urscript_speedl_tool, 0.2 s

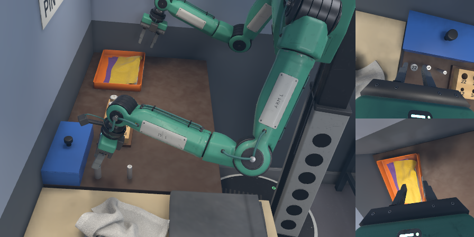R -78 773 1593, -31 95 0, 95 31 1, 45. L -178 823 869, -37 93 1, -1 -1 100, 38. Base. Camera 899, 5 60 80, 100 -8 0

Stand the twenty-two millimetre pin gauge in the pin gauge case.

speedl(in_tool([0.000, 0.000, 0.000, 0.00, 0.00, 0.00]), a=5) # right
rq_move(151) # right
speedl(in_tool([-0.007, 0.004, 0.019, 0.00, 0.00, 0.00]), a=5) # left
rq_move(167) # left
set_base([0.000, 0.000, 0.00])
